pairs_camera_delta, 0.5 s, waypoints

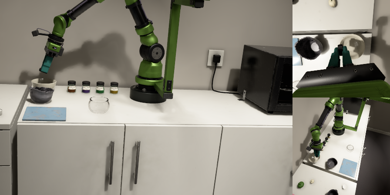R -444 -125 1660, -39 91 16, -33 -30 89, 14. Camera 463, 8 -96 -26

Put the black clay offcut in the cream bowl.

position x=-18 y=+52 z=+61 rotation rx=-1.8 ry=+4.2 rz=+1.3 grip=-6
